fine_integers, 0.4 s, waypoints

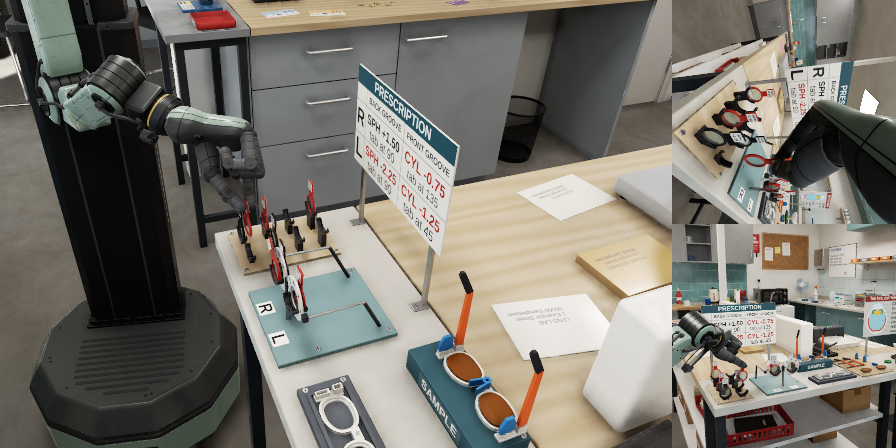R 505 344 1024, 69 27 -67, -19 96 20, 0, tips 20 43 149, 23 61 150, 8 53 79, -13 50 70. Base. Camera 1283 338 1518, -81 15 -57, 17 99 3
50468,34371,102406,-1248,23269,3278,0,1957,4332,14858,2262,6051,14979,811,5350,7862,-1341,4953,7005,0,0,0

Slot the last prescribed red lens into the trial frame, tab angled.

53954,35309,109490,-1196,25332,3003,55,2039,5175,14607,2250,5755,14873,817,5365,7822,-1341,5053,6905,-21,0,2
